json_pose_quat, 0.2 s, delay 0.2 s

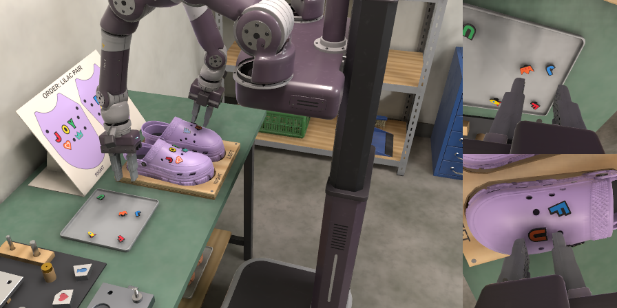R 325 -70 130, 24 4 -97, 97 5 24, 28. L 422 231 114, -13 19 -97, -98 -14 10, 33. Base. Camera -174 1099 903, 26 -77 -58, -95 -32 -1
{"right": {"position": [0.325, -0.070, 0.130], "rotation": [0.076, 0.681, 0.722, 0.097], "gripper": 0.028}, "left": {"position": [0.422, 0.231, 0.114], "rotation": [0.029, -0.746, 0.655, 0.111], "gripper": 0.033}, "base": [0.000, 0.000, 0.000]}

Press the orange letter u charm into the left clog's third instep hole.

{"right": {"position": [0.325, -0.062, 0.129], "rotation": [0.093, 0.684, 0.718, 0.090]}, "left": {"position": [0.449, 0.317, 0.070], "rotation": [-0.001, -0.741, 0.670, 0.051]}}
